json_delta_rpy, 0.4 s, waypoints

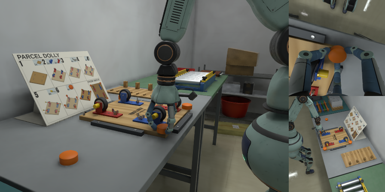R 321 36 835, 0 0 -100, 25 97 0, 43, tips 0 -28 145, 26 16 146, -25 16 146. Base. Camera 85 692 1114, 42 -88 -24, -90 -44 2

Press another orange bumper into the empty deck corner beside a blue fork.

{"arm": {"position": {"x": -0.4, "y": -0.6, "z": 21.9}, "rotation": {"roll": -0.1, "pitch": 0.1, "yaw": 0.0}, "grip": 0.34, "thumb": {"thumb_x": 0.0, "thumb_y": -3.2, "thumb_z": -0.1}, "index": {"index_x": 2.4, "index_y": 1.7, "index_z": -0.3}, "middle": {"middle_x": -2.7, "middle_y": 1.5, "middle_z": -0.2}}, "base": {"forward": 0.2, "left": -0.1, "turn_left": 0.0}}
